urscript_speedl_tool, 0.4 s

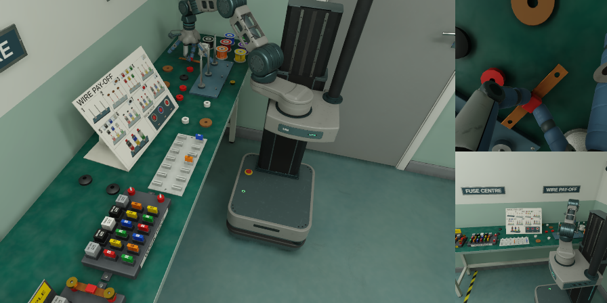R -158 823 1541, 0 100 0, 33 0 94, 11, tips 0 -14 156, 118 0 143, 0 17 157, -118 0 143. Base. Camera 869, 3 70 71, 100 -5 0

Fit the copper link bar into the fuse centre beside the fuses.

speedl(in_tool([-0.063, -0.226, -0.129, -0.01, 0.00, 1.78]), a=5)
rq_move(254)
set_thumb([0.000, 0.000, 0.000])
set_index([-0.016, 0.000, 0.013])
set_middle([0.000, 0.000, 0.000])
set_ring([0.028, 0.000, 0.019])
set_base([0.000, 0.000, 0.000])
